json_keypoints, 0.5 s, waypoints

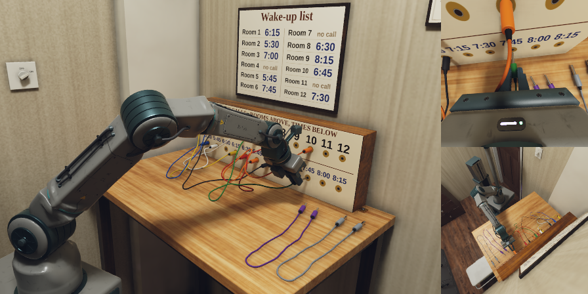R 614 -427 69, 61 -22 -76, -34 -94 1, 12. Camera -378 -719 497, 83 47 -31, 49 -87 2
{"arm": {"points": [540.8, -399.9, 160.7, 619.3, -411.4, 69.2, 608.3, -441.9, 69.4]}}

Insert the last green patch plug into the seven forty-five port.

{"arm": {"points": [565.7, -407.4, 160.6, 642.6, -425.2, 69.7, 635.9, -444.0, 69.8]}}
